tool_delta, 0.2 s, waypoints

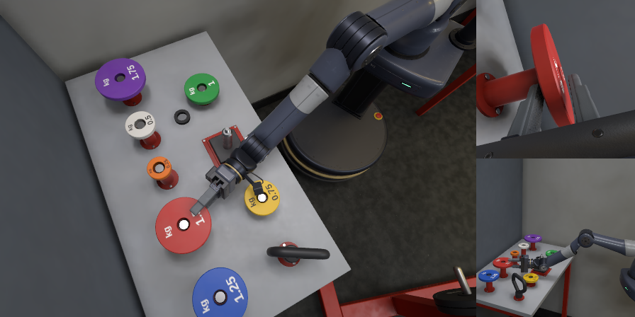R -81 660 113, -65 -1 -76, 0 -100 1, 32. Base. Camera 1558, 3 93 36, 100 -3 0

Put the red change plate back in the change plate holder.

R501500507500500500500
